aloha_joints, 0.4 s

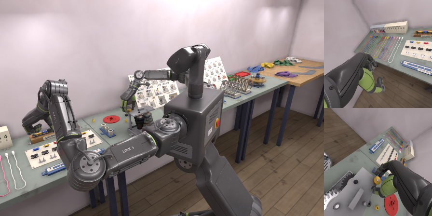R joints 94 47 -93 84 119 -63 -46, 529 -175 154, 0 0 -100, 23 97 0, 37, tips 15 21 124, 24 73 126, 6 73 125, -10 40 66, -22 39 59. L joints 100 79 -66 104 75 -93 55, 458 434 320, 9 -15 -98, -86 -51 0, 23, tips 17 -20 107, 16 -73 108, 6 -44 74, -10 -40 66, -22 -39 60. Torso joints 391. Base. Camera -314 852 769, 46 -78 -42, -86 -50 -1
[1.749, 1.374, -1.151, 1.824, 1.307, -1.628, 0.956, 0.24, 0.017, -0.020, 0.107, 0.016, -0.073, 0.108, 0.006, -0.044, 0.074, -0.010, -0.040, 0.066, -0.022, -0.039, 0.060, 1.649, 0.827, -1.624, 1.464, 2.071, -1.094, -0.808, 0.38, 0.015, 0.021, 0.124, 0.024, 0.073, 0.126, 0.006, 0.073, 0.125, -0.010, 0.040, 0.066, -0.022, 0.039, 0.059, 0.391, 0.000, 0.000, 0.000]

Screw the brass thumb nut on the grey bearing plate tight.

[1.749, 1.373, -1.151, 1.823, 1.307, -1.628, 0.956, 0.24, 0.017, -0.020, 0.107, 0.017, -0.074, 0.108, 0.006, -0.044, 0.074, -0.010, -0.040, 0.066, -0.021, -0.039, 0.059, 1.650, 0.828, -1.625, 1.466, 2.069, -1.092, -0.805, 0.25, 0.015, 0.028, 0.124, 0.024, 0.064, 0.126, 0.006, 0.066, 0.125, -0.010, 0.040, 0.065, -0.021, 0.039, 0.059, 0.391, 0.000, 0.000, 0.000]
